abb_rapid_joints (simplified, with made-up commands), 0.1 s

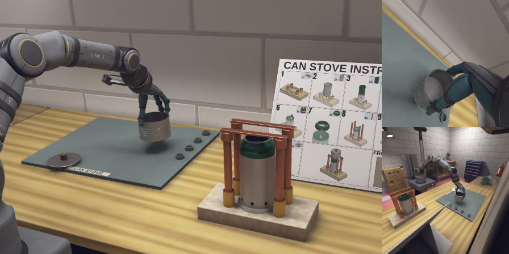R joints -19 49 -30 65 24 35 -1, 678 10 110, 0 0 -100, 99 -16 0, 81, tips 13 -9 104, 18 88 104, 3 86 105. Torso joints 524. Base. Camera -420 -670 573, 83 43 -36, 44 -90 -5
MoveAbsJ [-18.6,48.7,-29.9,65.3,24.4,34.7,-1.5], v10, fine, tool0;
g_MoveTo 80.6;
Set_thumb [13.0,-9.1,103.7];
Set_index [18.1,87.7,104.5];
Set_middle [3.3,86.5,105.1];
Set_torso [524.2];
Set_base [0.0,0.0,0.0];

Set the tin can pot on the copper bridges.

MoveAbsJ [-18.7,47.4,-30.5,66.0,24.1,35.4,-1.3], v60, fine, tool0;
g_MoveTo 68.9;
Set_thumb [13.3,6.6,106.8];
Set_index [17.0,79.0,106.8];
Set_middle [3.7,81.0,106.1];
